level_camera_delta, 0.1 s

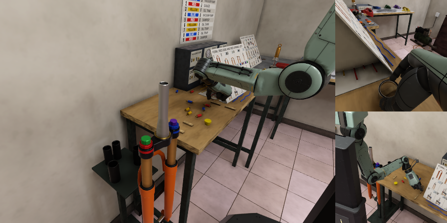R 267 378 869, -3 86 51, 100 0 6, 29, tips 20 23 149, 19 88 150, 8 53 77, -14 51 68. Base. Camera 622, 2 48 88, 100 -3 0

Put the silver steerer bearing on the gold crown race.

R484484489500476500485t500514498i502487498m500501499r500501499
